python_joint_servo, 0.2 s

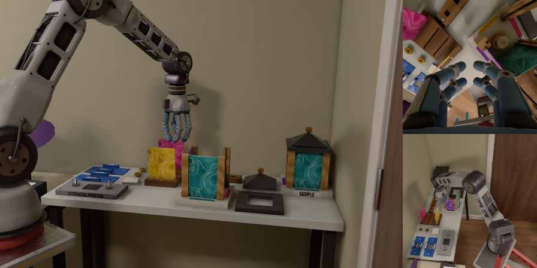R joints 7 26 95 1 58 100, 840 -64 194, 0 1 -100, -29 -96 -1, 13, tips 18 -14 146, 18 14 146, -18 14 146, -18 -14 146. Torso joints 415. Base. Camera -138 -849 470, 80 56 -20, 57 -82 1
arm.servo_j([0.118, 0.455, 1.665, 0.010, 1.020, 1.743])
arm.gripper.move(0.013)
arm.move_thumb(0.018, -0.014, 0.146)
arm.move_index(0.018, 0.014, 0.146)
arm.move_middle(-0.018, 0.014, 0.146)
arm.move_ring(-0.018, -0.014, 0.146)
torso.move(0.415)
base.move(0.000, 0.000, 0.000)

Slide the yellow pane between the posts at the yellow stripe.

arm.servo_j([0.061, 0.466, 1.664, 0.021, 1.005, 2.092])
